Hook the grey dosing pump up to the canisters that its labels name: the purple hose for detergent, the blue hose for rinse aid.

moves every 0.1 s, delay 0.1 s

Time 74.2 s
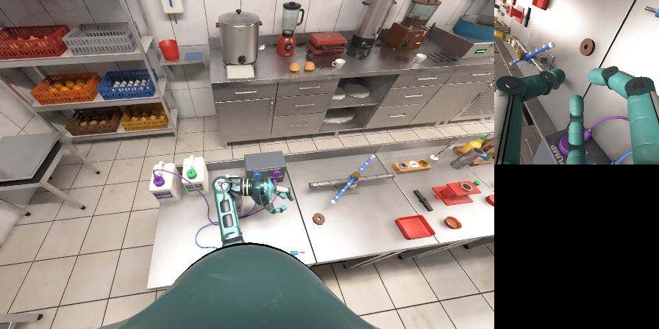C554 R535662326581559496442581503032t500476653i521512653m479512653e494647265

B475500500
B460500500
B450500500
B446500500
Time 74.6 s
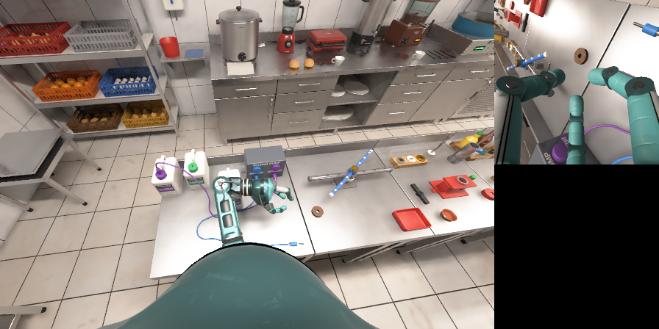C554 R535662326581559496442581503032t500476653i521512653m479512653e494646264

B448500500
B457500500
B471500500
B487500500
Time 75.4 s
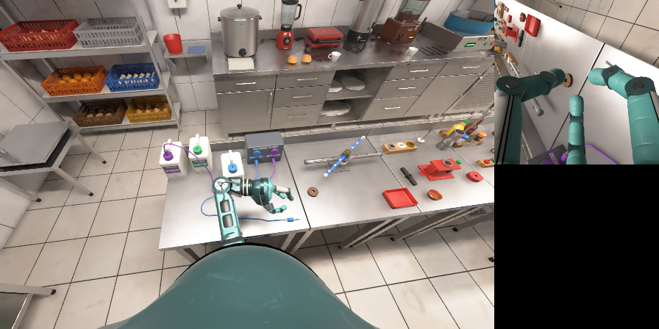C554 R535662325581559496441581503032t500476653i521512653m479512653e494646263

hold
hold
hold
hold
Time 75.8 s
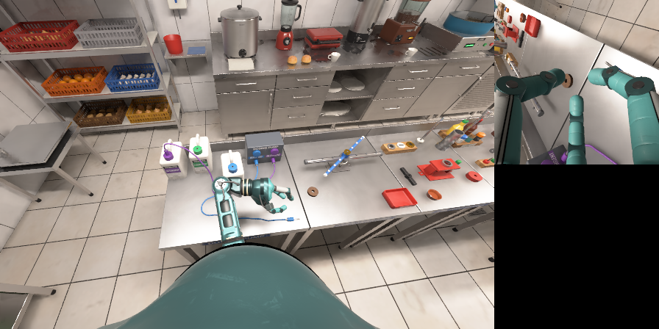C554 R535662326581559496441581503032t500476653i521512653m479512653e494647265

R500507500500499500500
R500515499500498500500
R501527498500496501500
R501538498500495502500
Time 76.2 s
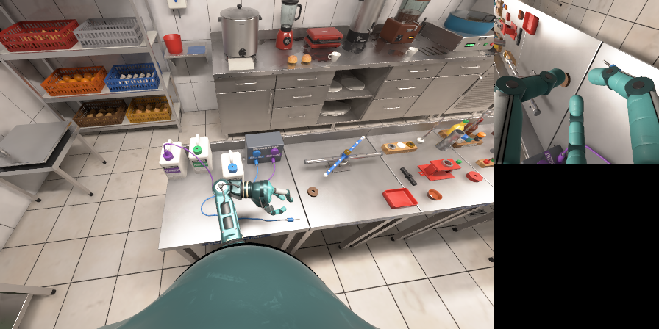C554 R535668326581559499441581501032t500476653i521512653m479512653e494647263

R501545498500494502500
R500547498500494502500
R500543497499494503500
R501536497500494503500
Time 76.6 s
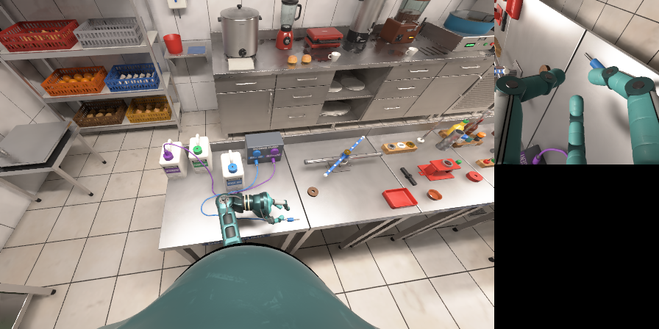C554 R536686325579561504439579496032t500476653i521512653m479512653e495648260

R501526498500496502500
R500516499500498501500
R500507500500499501500
hold
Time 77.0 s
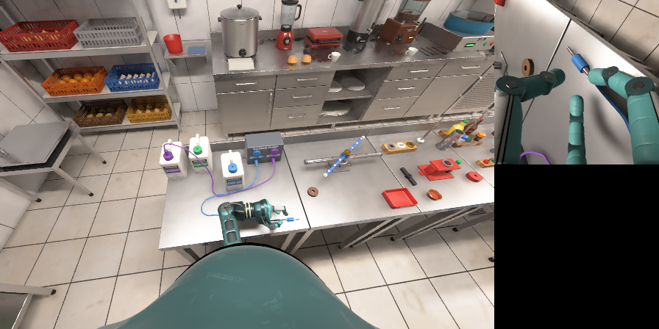C554 R536696324577563509438578493032t500476653i521512653m479512653e495648259

R500500500
hold
R501500500
R505501500500501500500
R511502500500502500500
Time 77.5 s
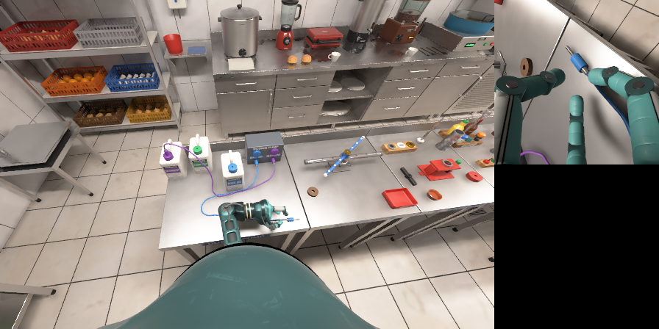C554 R537696324577563508437578493032t500476653i521512653m479512653e495648259

R518504500500503500500
R523506500500504500500
R519512499500504500500
R512517499
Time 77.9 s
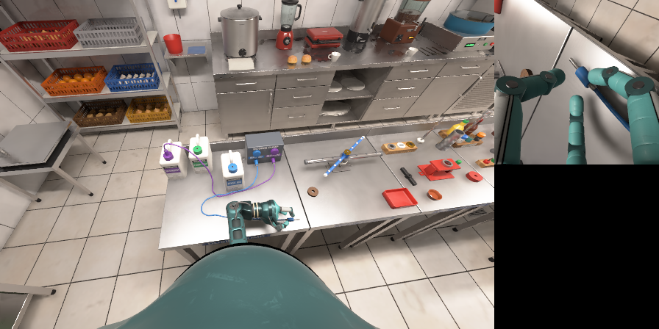C554 R544698324578563505437578496032t500476653i521512653m479512653e496648261

R505515500
R501510500
R500505500
hold
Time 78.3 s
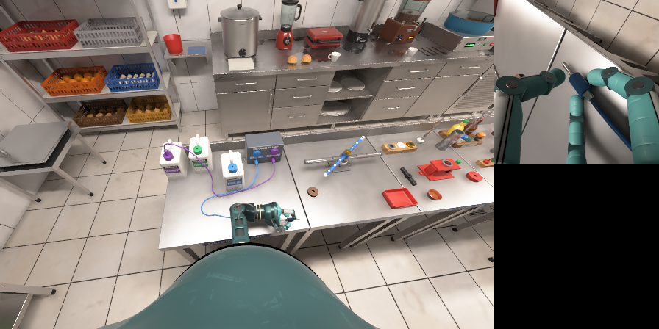C554 R547703324578562504438578497030t500476653i520511652m480512652e497646266

Rt500506500i496498501m504498501
R500504500t500511500i492495501m508495501
Rt500506498i494496498m506496498
Rt500512494i485491491m515491491
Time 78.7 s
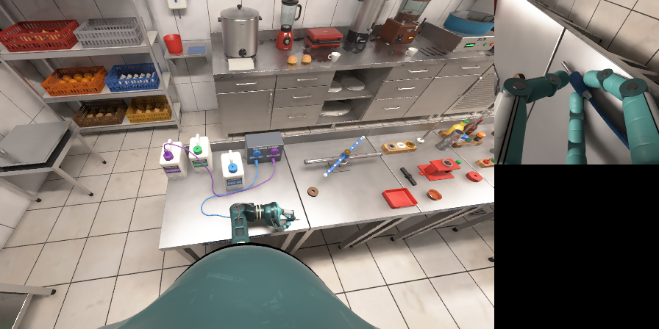C554 R546704324578563504437578497019t500483653i515509653m484509653e497646266

R501503499t500516490i477487484m523487484
Rt500516491i476486483m524486483
Rt500509495
Ri476486483m524486484
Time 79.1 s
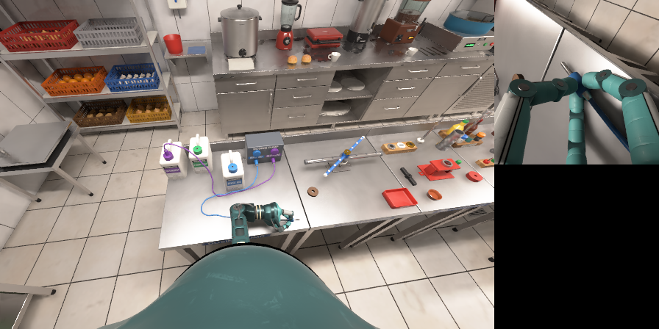C554 R547704324578563504437578497010t500493647i514508651m486508651e497646266

R500502500
Rm524487484
Rt500507496i476487484m524487484
R500503500i476487484m524487484
Ri476487484m524487484
Ri476487484m524487484
R500500500i476487484m525487484
R500494500i476488484m525487484
R500486500i475487483m525488483
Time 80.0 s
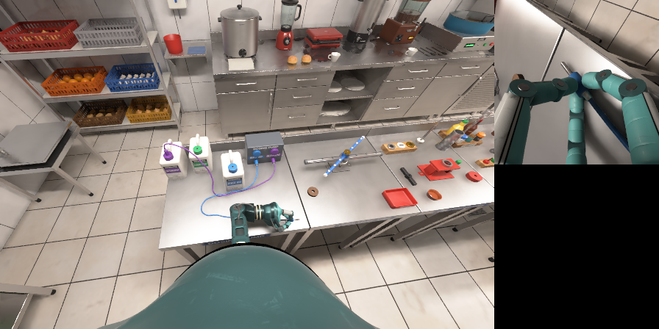C554 R546704324578563504437578497010t500492647i514508651m486508651e497646266

R500478500i475487483m525488484
R500480499i474487483m525488484
R500489499i474488483m525488484
Ri474488483m525488484
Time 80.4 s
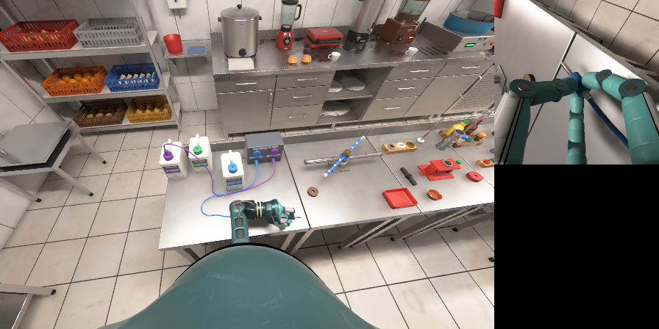C554 R546697324577563504437578497010t500493647i514508651m486508651e497648261

Rt500506497i474488483m525488483
Ri474488483m525488483
R500497500500500501500i474488483m525488483
R500493500498500505500i474488482m526489483
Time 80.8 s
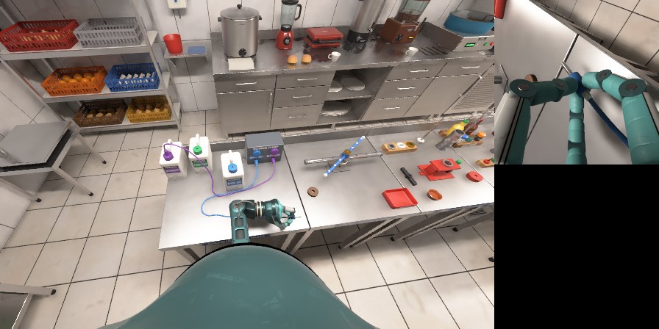C554 R546696324578563504437578497010t500492647i514508651m486508651e497648260

R497486505496499511500i474488482m526489483
R489478515495497516500i474488482m526489483
R480473525494495520500i474488483m526489483
R474472531494493521500i474489482m526489483
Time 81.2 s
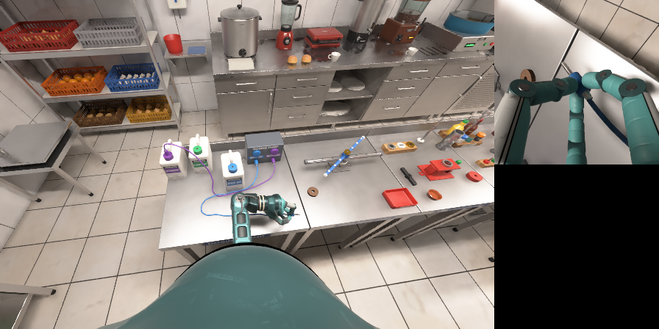C554 R544690327567574502426567492010t500492647i514508651m486508651e498648260

R470473534494493520500i473489482m526489483
R468474534494494518500i473489482m526489483
R468474533494494518500i473489482m526489483
R468474533494493518500i473489482m526490483
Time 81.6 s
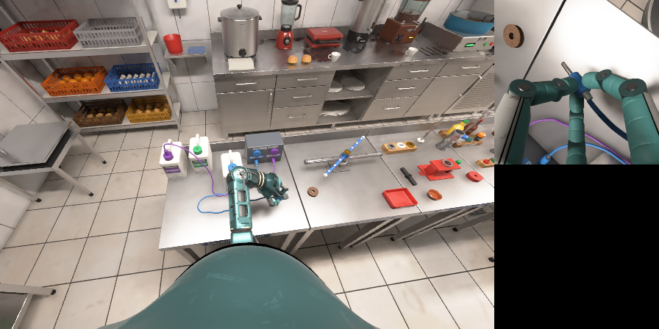C554 R529678343539592499410538478010t500492647i514508651m486508651e496642277

R469473533493493518500i473489482m526490483
R470473533493492519500i473489482m527490483
R470472533493491519500i473489482m527490483
R470472532493491519500t500505497i473489482m527490482
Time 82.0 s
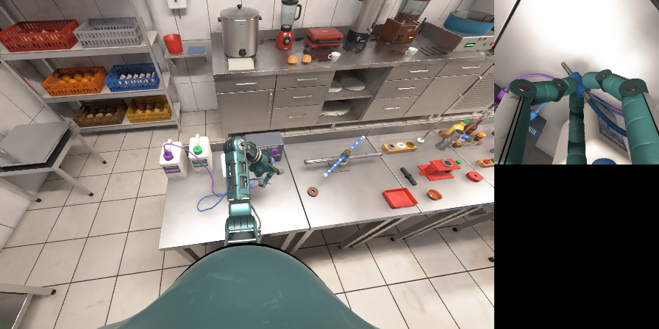C554 R515666357513599492407509464010t500492647i514508651m486508651e495630295

R469471530492491520500i473489482m527490483
R467471527492491520500i473489482m527490483
R464472522492491521500i472489482m527490483
R461475515490492523500t500505498i472489482m527490483
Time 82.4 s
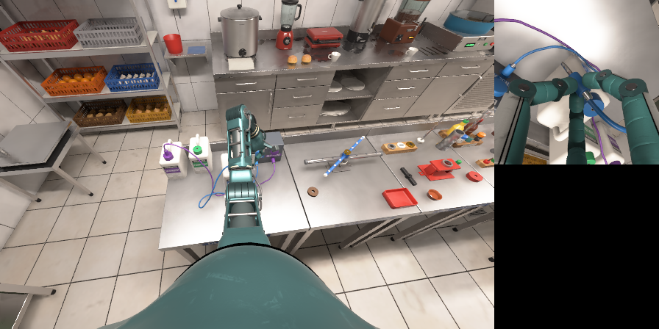C554 R499654369486597479415478452010t500492647i514508651m486508651e496612311

R465483508491495523500i472489481m527490482
R474493501493499521500i472489481m527490482
R486501498495502517500i472489481m527490482
R496504499498503512500i472489481m528490482
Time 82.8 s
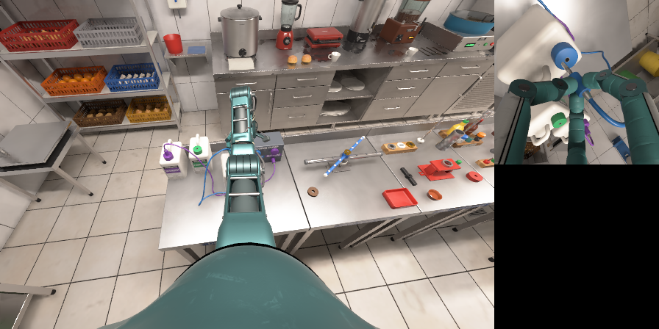C554 R485648371459585466430447453010t500492648i514508651m486508651e499601317

R501504500500503506500i472489481m528490482
R501503500501502502500i472489481m528490482
Rt500504498i472489481m528490482
Ri472489481m528490482
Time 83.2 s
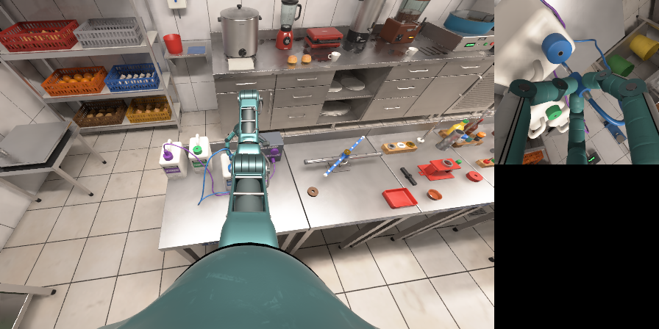C554 R485649371451581467433441455010t500492648i514508651m486508651e500602317

Ri472489481m528490482
Ri472490481m528490482
Ri471490481m528490482
R501501499500499501500i471490481m528490482
